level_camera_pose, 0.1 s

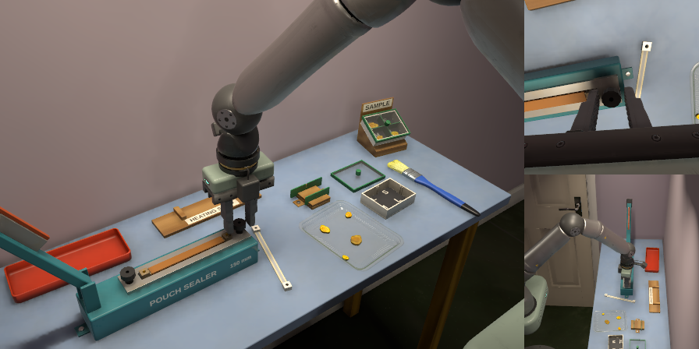R -33 603 698, 0 100 -1, 88 0 48, 31. Camera 685, 1 58 81, 100 -1 0
R492651424500600499588500548031

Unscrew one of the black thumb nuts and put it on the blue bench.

R492651424500600499600500500031
